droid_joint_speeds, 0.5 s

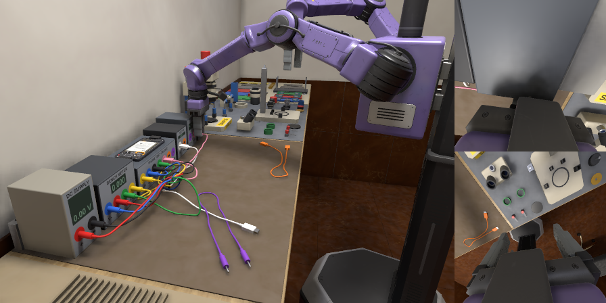R joints 139 39 61 106 94 104 -157, 447 -142 260, 0 0 -100, 0 -100 0, 94. L joints 116 -11 -12 56 38 -72 33, 646 212 51, 0 0 -100, 31 -95 0, 16. Torso joints 637. Base. Camera -34 1086 412, 50 -78 -37, -84 -54 0

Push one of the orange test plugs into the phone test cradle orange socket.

[0.00, 0.00, 0.00, 0.00, 0.00, 0.00, 0.00, 0.00, 0.01, 0.00, 0.00, 0.01, 0.00, 0.00, -0.01, 0.67, 0.000, -0.001, 0.000, 0.000]
